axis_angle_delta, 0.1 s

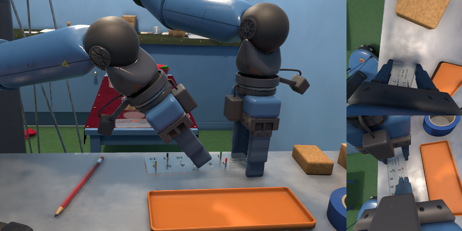R 602 -58 36, 44 43 -79, 69 -72 0, 2. L 655 19 15, 0 0 -100, 69 -72 0, 60. Camera 835 -508 276, -51 80 -32, 83 55 4

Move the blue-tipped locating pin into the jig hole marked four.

right position: 0.0 0.0 0.6; rotation: 0.66 -0.73 0.17 0.1; gripper: 0.0
left position: 0.0 0.0 -0.3; rotation: -0.07 -0.20 0.98 0.2; gripper: 5.0
